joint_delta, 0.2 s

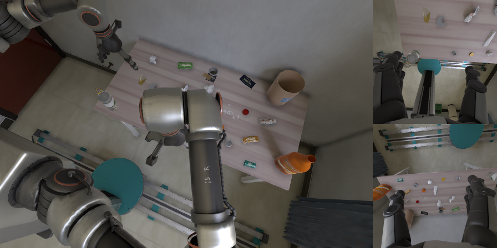R joints 31 110 -13 123 -65 97 117, 307 -432 472, 0 0 -100, 0 100 0, 126, tips 0 -75 145, 23 74 147, 0 74 147, -23 74 147. L joints 92 3 -80 67 -92 100 -26, 556 -59 373, 0 0 -100, 0 -100 0, 126, tips 0 76 145, 23 -74 147, 0 -74 147, -23 -74 147. Torso joints 736. Base. Camera 199 -526 1005, 31 14 -94, 39 -92 -1

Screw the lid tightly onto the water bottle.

hold
